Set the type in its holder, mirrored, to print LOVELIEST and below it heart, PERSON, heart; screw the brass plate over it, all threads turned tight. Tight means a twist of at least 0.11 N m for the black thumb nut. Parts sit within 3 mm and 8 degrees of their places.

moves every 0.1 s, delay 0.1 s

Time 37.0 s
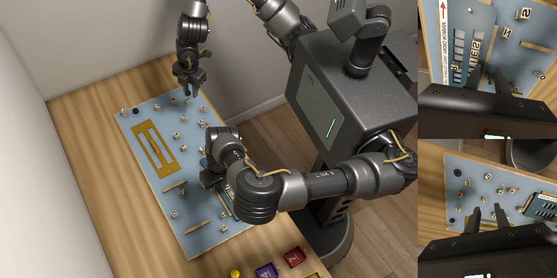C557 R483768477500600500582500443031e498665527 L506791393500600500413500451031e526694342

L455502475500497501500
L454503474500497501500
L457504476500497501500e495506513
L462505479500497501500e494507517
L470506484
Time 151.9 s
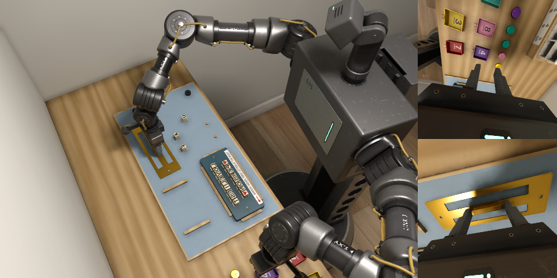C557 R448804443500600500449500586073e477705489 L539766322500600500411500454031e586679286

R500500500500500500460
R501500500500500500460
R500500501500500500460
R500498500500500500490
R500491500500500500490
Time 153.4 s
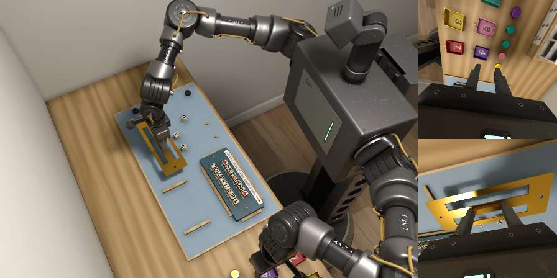C557 R457790438500600500450500587060e479696490 L539766322500600500411500454031e586679286

R543498476e502496483
R543499477500501499500e502497481
R543499477e502499479
R543499476e503500476
R544499476e504500473
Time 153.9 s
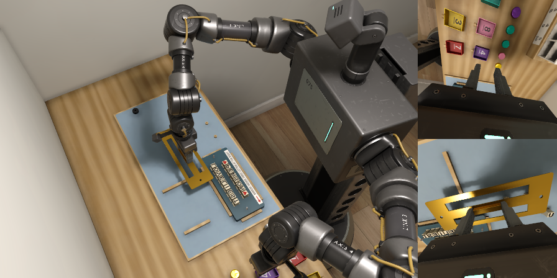C557 R480790425500600500451500587060e480695481 L539766322500600500411500454031e586679286

R543500476500500500500e505501471
R543500477500501500500e507501468
R543500477e509501466
R543500477e511501465
R540501479e512503466
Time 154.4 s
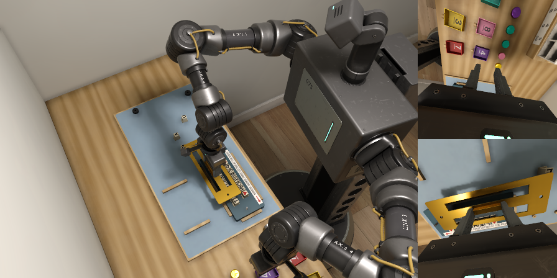C557 R503791411500600500452500588060e483695464 L539766322500600500411500454031e586679286

R533501482e511502472
R524502487e509502479
R514502492
R506500497499501500500
hold
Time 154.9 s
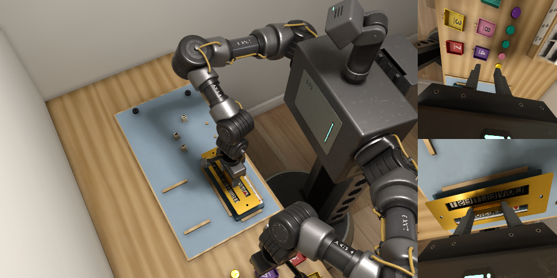C557 R517792404500600500452500588060e488697451 L539766321500600500411500454031e586680286

hold
R500499500
hold
R500501500
R500503500501500500500
R500504501
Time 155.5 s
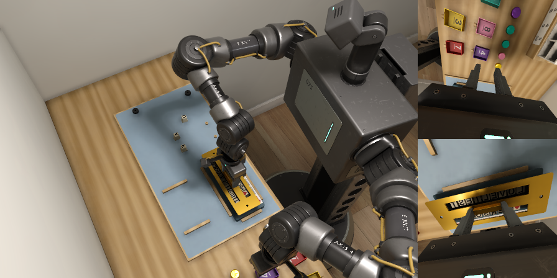C557 R517793404500600500453500588060e487697451 L539766321500600500411500454031e586680286

R500505501
R501505500
R501504500
R500504500
R500504500
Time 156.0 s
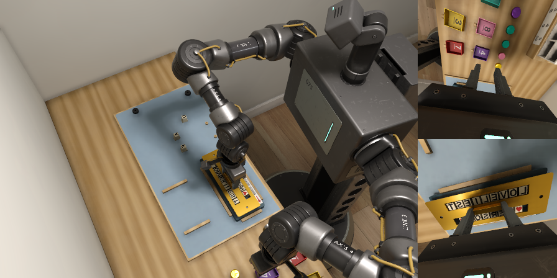C557 R517796404500600501453499588060e487700449 L539766322500600500411500454031e586680286

R500504501
R500504501
R500505500
R501505500
R501503500
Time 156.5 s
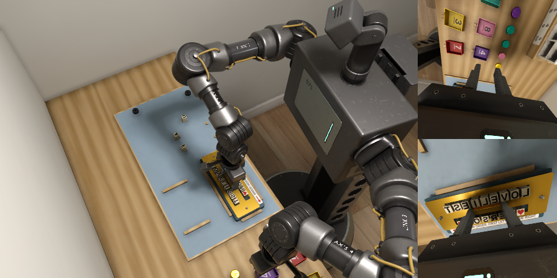C557 R517799404500600501453500588060e487702449 L539766322500600500411500454031e586680286

hold
hold
R500499500
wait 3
R500500500500500500510
R500500500500500500508
hold
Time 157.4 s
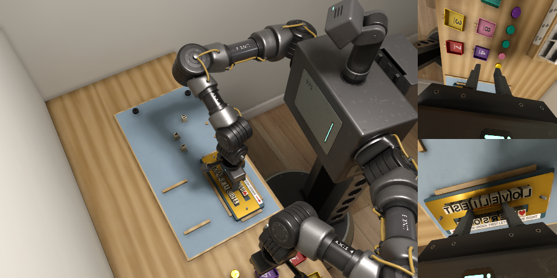C557 R517800403500600500453500588069e487703449 L539766322500600500411500454031e586680286

hold
R500498501
R500494501
R500489501
R499485501
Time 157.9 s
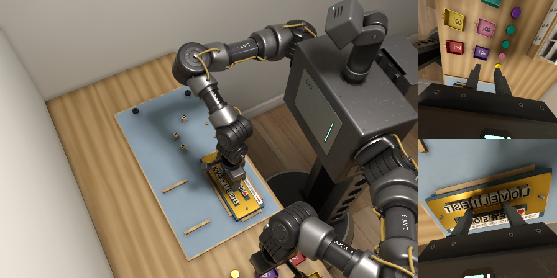C557 R517798404500600500453500588068e487702449 L539766322500600500411500454031e586680286

R496485504500501500500
R488488510500504500500
R479492519500507500500
R468495528500510500500
R461498535500512500500
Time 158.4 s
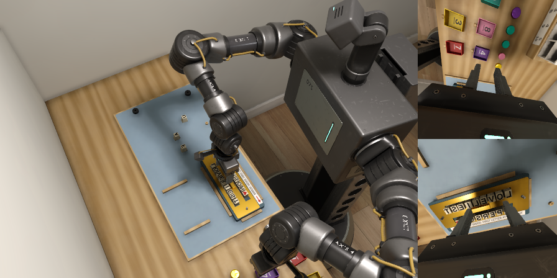C557 R510792409500600500459500591068e485697456 L539766321500600500411500454031e586680286

R456499539500514500500
R456499539500515500500e490498550
R455499539500515500500e494497548
R455500539500514500500
R455500539500514500500
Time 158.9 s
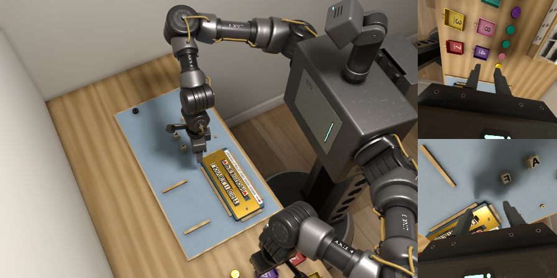C557 R487791430500600500485500599068e479697483 L539766322500600500411500454031e586680286

R455500539501515500500
R455501540501515501500
R455501540500514501500
R456501539500514500500e503502526
R456501538500514500500e503501520
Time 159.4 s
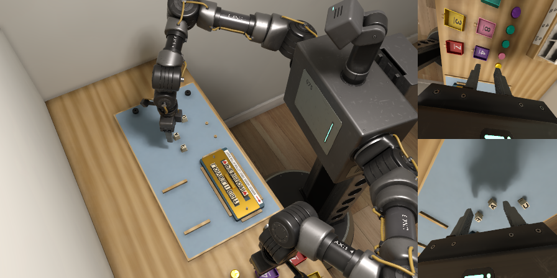C557 R463792452501600500512500599068e479699504 L539766322500600500411500454031e586680286

R455501538500515501500e503502518
R455503539500515501500
R456503539501514501500
R457503538501514501500
R461504534500513500500
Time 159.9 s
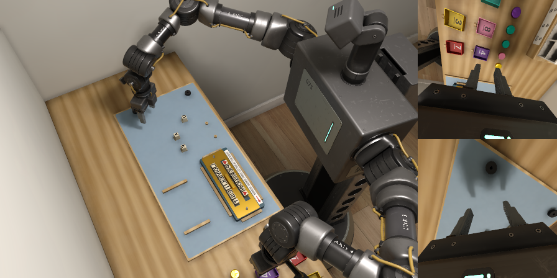C557 R439793474500600500538500592068e481701513 L539766322500600500411500454031e586680286

R468504527500510500500
R478505518501506501500
R488505509501504501500
hold
hold
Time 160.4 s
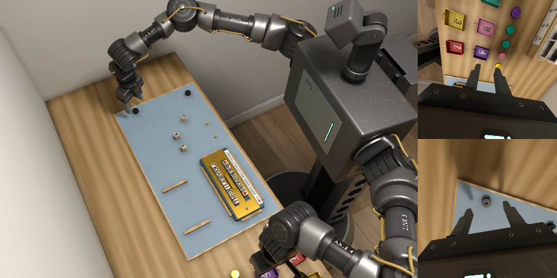C557 R426795485501600500551499586068e479706509 L539766322500600500411500454031e586680286

R500499500
hold
R500500500500500500468
hold
hold
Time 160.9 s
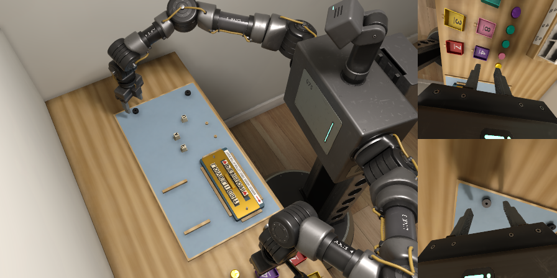C557 R426795485500600501551499586068e479706509 L539766322500600500411500454031e586680286

hold
hold
hold
R500502500
R500508499
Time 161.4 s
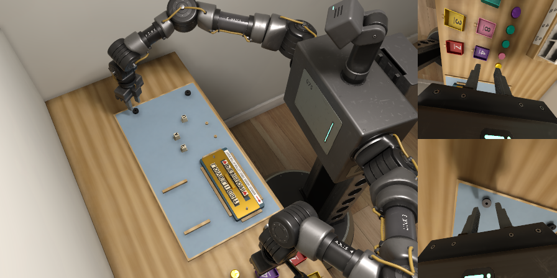C557 R426795485500600501551499586036e479706509 L539766322500600500411500454031e586680286

R500514498
R500516499
R499515500
R500512500
R500508500
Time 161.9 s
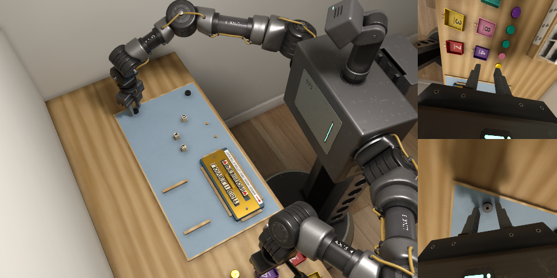C557 R426803484500600501551499586036e478710508 L539766322500600500411500454031e586680286

R500505500
R500503500
R500501500
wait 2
R500500500500500500464
hold
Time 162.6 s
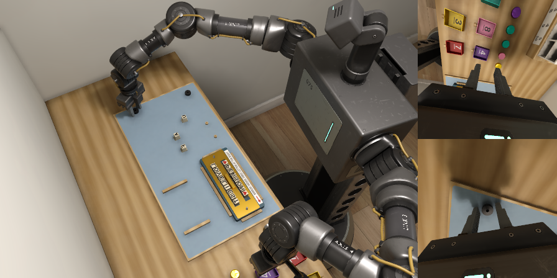C557 R426804484500600501551499586036e478712508 L539766322500600500411500454031e586680286

hold
hold
hold
hold
R501497500
R501489500
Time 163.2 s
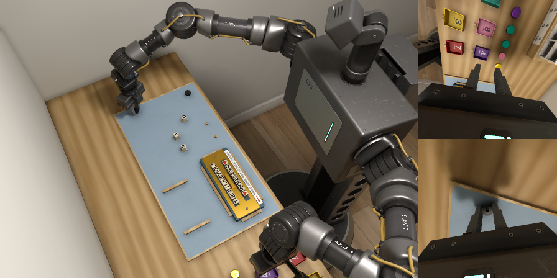C557 R426804484500600501551499586024e478712508 L539766322500600500411500454031e586680286

R500480500499500500500
R501473499
R505473496
R512482489e503484504
R520490480
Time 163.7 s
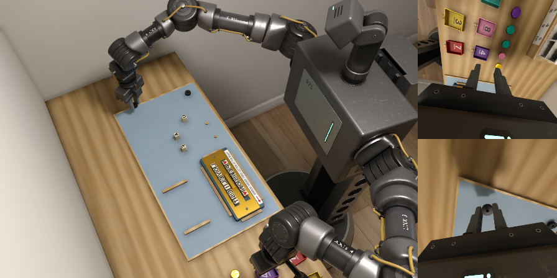C557 R427793483500600500551500586024e479705510 L539766322500600500411500454031e586680286

R530494471
R537495463
R541496460
R543496458
R543496458e499489483
